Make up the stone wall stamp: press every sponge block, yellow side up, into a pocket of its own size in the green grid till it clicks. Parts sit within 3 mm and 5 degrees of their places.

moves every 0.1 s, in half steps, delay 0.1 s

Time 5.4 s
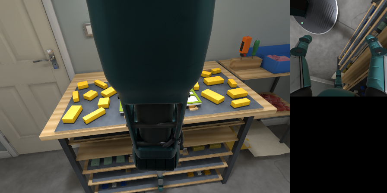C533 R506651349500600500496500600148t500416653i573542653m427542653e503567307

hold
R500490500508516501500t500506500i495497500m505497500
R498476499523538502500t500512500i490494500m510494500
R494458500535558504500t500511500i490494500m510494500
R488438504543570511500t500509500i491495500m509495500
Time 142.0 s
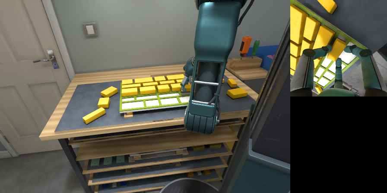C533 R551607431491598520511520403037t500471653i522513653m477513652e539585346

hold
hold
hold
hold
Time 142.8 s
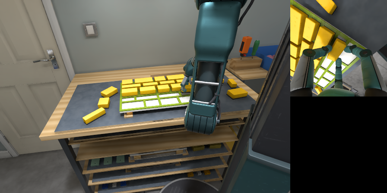C533 R551608431490597520510521403037t500471653i522513653m477513652e539585346

R500510500
R503506499
R506504496
R501504496500502494500
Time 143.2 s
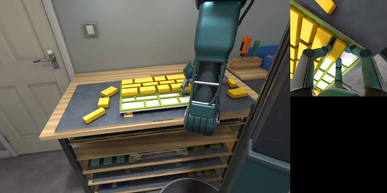C533 R552610430491597521511521403037t500471653i522513653m477513652e538585345

R494506498502504488500
R494504498502502490500
hold
hold
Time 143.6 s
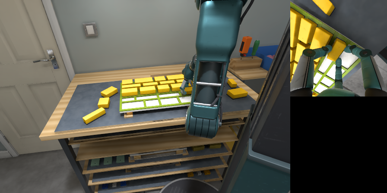C533 R551611430497598522511522403037t500471653i522513653m477513652e539584342

Rt500508498i494497498m503497499
R498502499501502498500t500503499i498499499m501499499
Rt500499500i501500500m499500500
Rt500499500i501501500m499501500
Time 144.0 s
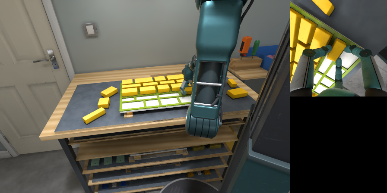C533 R551611430498598522510522403038t500470654i522513652m477513652e539584341

Rt500499500i502501500m498501500
R500496500t500498499i503501500m497502500
R502480501t500496499i506503500m495503500
R503464503499498502500t500497499
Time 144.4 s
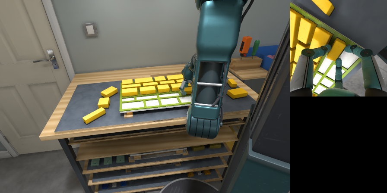C533 R551610430498598522510522403044t500467653i524514653m475515652e539584342

R510468512t500500499
R520484526t500502500
R528498540t500502500
R531506543
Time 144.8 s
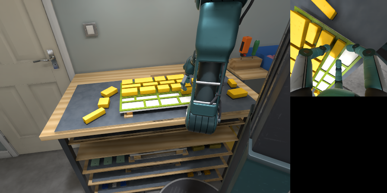C533 R554605434497598522511522403050t500466653i529517653m472516652e541586351

R522512527
R507518509
hold
R499510497m500500501
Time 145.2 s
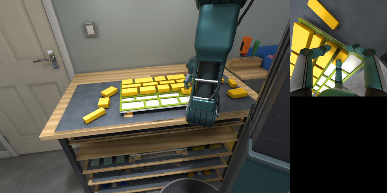C533 R558607439497598521510522403049t500467653i529517653m472516651e542586354

hold
R502508501m498501502
R508504503t500497500i503501500m495503503
R530490511499502497500m493504503
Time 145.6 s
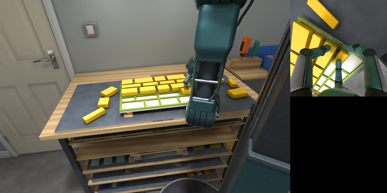C533 R557607439496598521510522403049t500467653i529517653m473516651e542586355

R560478522496502499500m494504502
R593480538492494497500t500499500m497502500
R617492547489488496500m501500499
R626498550487480495500
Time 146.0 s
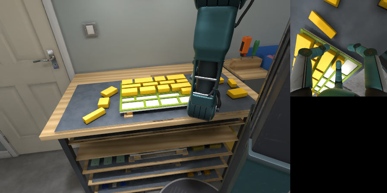C533 R573604444498598517513517402058t500464653i531518653m466520653e551584371

R629498549488472493500
R629500549488468493500
R627506548487468495500
R621514548489472496500
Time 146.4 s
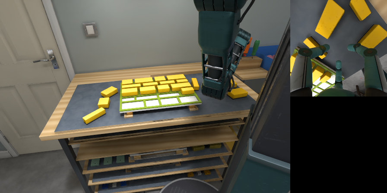C533 R600604455499600507533507406057t500464653i531518653m467519653e571574391

R612522543491478497500
R580526531494486498500
R547528517497492497500
R521520507
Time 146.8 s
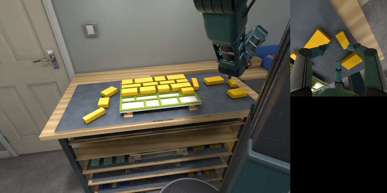C533 R621609463499600500547501412057t500464653i531518653m468519653e585561401

hold
hold
hold
hold
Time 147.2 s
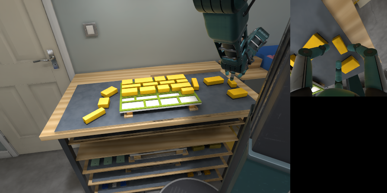C533 R623610464500600500547500412057t500464653i531518653m468519653e585561401

R500516500
R497530501
R497536501
R498532499
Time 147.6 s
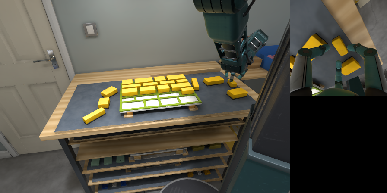C533 R622615464500600500547500412057t500464653i531518653m468519653e585561401

R500524500
R500516500
hold
hold
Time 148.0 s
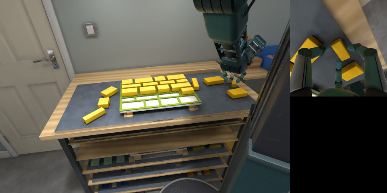C533 R622619464500600500547500412057t500464653i531518653m468519653e585562401

R500500500
hold
Rt500503500i497498500m503498500
Rt500509500i492496500m508496500
Rt500512500i489494500m511494500
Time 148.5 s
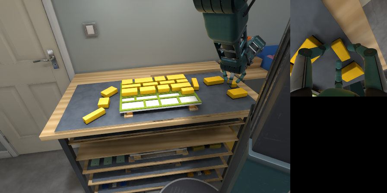C533 R622620464500600500547500412053t500465653i530517653m469518653e585562401

Rt500513500i489494500m511494500
Rt500504500i499500500m511493500
Rt500503498i494497497m504498498
Rt500505497i488493495m506497496
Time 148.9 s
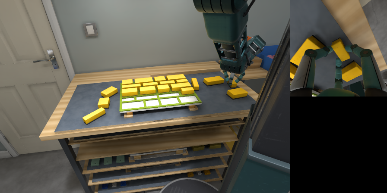C533 R622619464500600500547500412038t500474654i527515654m478513654e585562401

Ri487492494m504498496
R498494499i490494496m505498497
R487464495500498500500m505498498
R471432492502496501500m505499498
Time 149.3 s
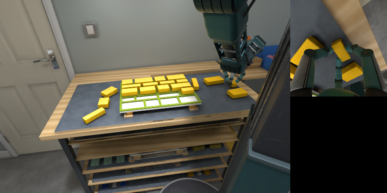C533 R622618464500600500547500412036t500475652i526515653m478513652e584563400

R440420483502490501500m505499499
R411426476502484501500m505499499
R388446470503478499500t500503499m505499499
R378466466505474498500i490494496m505499498
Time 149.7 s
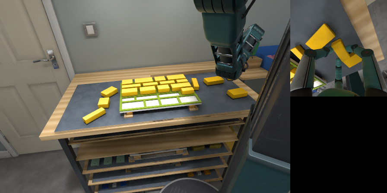C533 R608602460501600503555502417037t500475652i526515653m478513652e575570396

R372486464508470496500m505500498
R371496462510468497500m505500498
R371500462510466495500m505500499
R372502464510462495500m505500499
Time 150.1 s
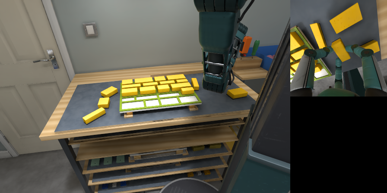C533 R581599452503599510572504431037t500475652i526515653m478513652e560579386

R371502464510458495500i490494496m505500499
R371502464510456495500m505501499
R372502464508454495500m505501499
R372502464508452495500m505501499
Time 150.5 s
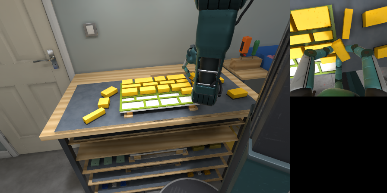C533 R554599445504598519590505456037t500475652i526515653m478513652e549584375

R372500464508450495500m505501499
R372502464506450494500m505501499
R372502464505448493500m505501499
R372502466505448493500i490493496m505501498
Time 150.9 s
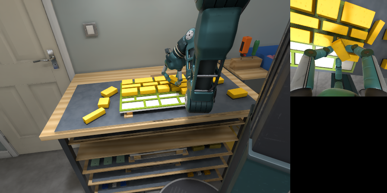C533 R527599437502597526600500491037t500475652i526515653m478513652e543585369

R372500466505448493500i490493496m505501498
R372500466505448491500i490493496m505501499
R370502466505450493500i490493496m505501499
R372504466503454492500i490493496m505501499
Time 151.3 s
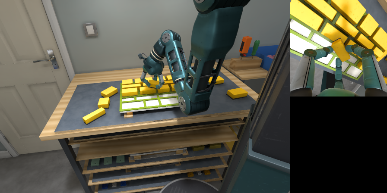C533 R500599429499595530596492529037t500475652i526515653m478513652e537585371

R377512468497460490500i490493496m505501499
R391524471492466487500i490493496m505501499
R422534480488478485500i490493496m505501499
R457536491486488484500i490493496m505501499
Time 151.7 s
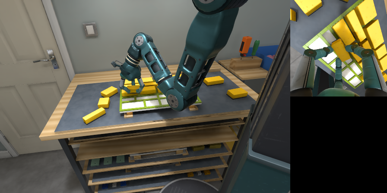C533 R476603423500596527583485553037t500475652i526515653m478513652e526582377

R482522498491496490500i490493496m505501499
Ri490493496m505501499
R500500500i490493496m505501499
Ri490493496m505501499
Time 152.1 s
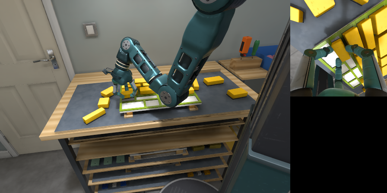C533 R472607422505597522581483556037t500475652i526515653m478513652e523581378

Ri490493496m505501499
Ri490493496m505501499
Ri490493496m505501499
Ri490493496m505501499
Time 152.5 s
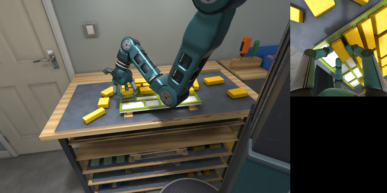C533 R472607422505597522581483556037t500475652i526515653m478513652e523581378

R500504500502498501500i490493496m505501499
R500512500504496501500i490493496m505501499
R500518500504496501500i490493496m505501499
R501516498i490493496m505501499
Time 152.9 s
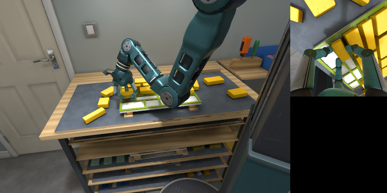C533 R472609422504597524580483558037t500475652i526515653m478513652e525582377

R499508497i490493496m505501499
R495502496i490493496m505501499
R497504497501498504500i490493496m505501499
R503506499498498510500i490493496m505501499
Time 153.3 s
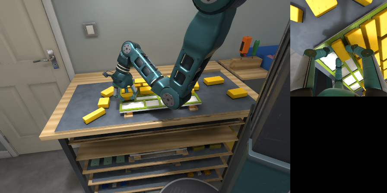C533 R472610422503597524580483558037t500476652i526515653m478513652e525582376

R504506499498498512500i490493496m505501499
R503504499i490493496m505501499
Ri490493496m505501499
Ri490493496m505501499
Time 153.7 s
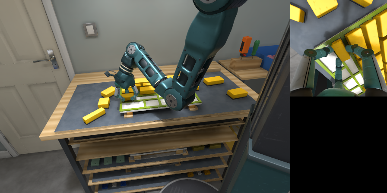C533 R472611422497597523580488559037t500476652i526515653m478513652e528583375

Ri490493496m505501499
Rt500501499i495496498m503501499
R501502498t500499500i499500500m500500501
R501502498499500502500i501500500m499501500
Rt500498500i501500500m498501500
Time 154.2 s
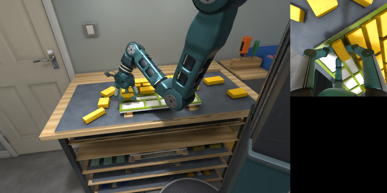C533 R472611421497597523580488559038t500475652i527516653m477513652e528583375

Rt500497500i501501500m497501500
Rt500497500i501501500m497502500
R500488500t500495500i502501499m496502500
R498468499501500498500
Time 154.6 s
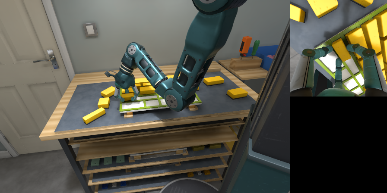C533 R472611421497597523580489559045t500472652i530517653m475515652e528583375

R491462507t500497500
R481476518i499499500
R469492527i498499500
R460502534
